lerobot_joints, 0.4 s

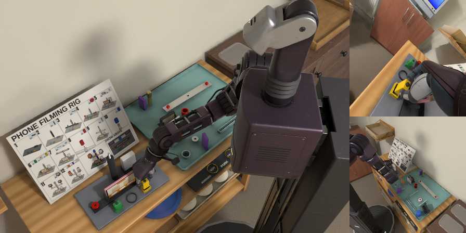R joints 5 30 -37 95 36 -44 -15, 395 -90 68, 3 1 -100, 70 71 2, 12, tips 12 22 104, 13 55 105, 5 38 53, -9 36 47, -18 35 43. Torso joints 831. Base. Camera 193 534 1184, 9 -65 -76, -99 -13 -1
{"j1.pos": 4.9, "j2.pos": 30.3, "j3.pos": -37.1, "j4.pos": 95.4, "j5.pos": 35.6, "j6.pos": -43.6, "j7.pos": -14.9, "grip.pos": 14, "thumb_x.pos": 12.4, "thumb_y.pos": 22.3, "thumb_z.pos": 104.0, "index_x.pos": 12.6, "index_y.pos": 55.2, "index_z.pos": 105.4, "middle_x.pos": 5.3, "middle_y.pos": 37.8, "middle_z.pos": 53.1, "ring_x.pos": -8.8, "ring_y.pos": 35.7, "ring_z.pos": 46.7, "little_x.pos": -18.3, "little_y.pos": 34.8, "little_z.pos": 42.5, "t1.pos": 831.2, "forward.pos": 0.0, "left.pos": 0.0, "turn_left.pos": 0.0}

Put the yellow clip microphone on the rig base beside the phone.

{"j1.pos": 5.2, "j2.pos": 29.8, "j3.pos": -37.7, "j4.pos": 93.1, "j5.pos": 36.1, "j6.pos": -41.9, "j7.pos": -15.9, "grip.pos": 0, "thumb_x.pos": 13.7, "thumb_y.pos": 39.7, "thumb_z.pos": 99.3, "index_x.pos": 14.8, "index_y.pos": 38.0, "index_z.pos": 99.9, "middle_x.pos": 5.3, "middle_y.pos": 37.8, "middle_z.pos": 53.1, "ring_x.pos": -9.0, "ring_y.pos": 35.9, "ring_z.pos": 46.4, "little_x.pos": -18.0, "little_y.pos": 34.7, "little_z.pos": 42.5, "t1.pos": 831.2, "forward.pos": 0.0, "left.pos": 0.0, "turn_left.pos": 0.0}
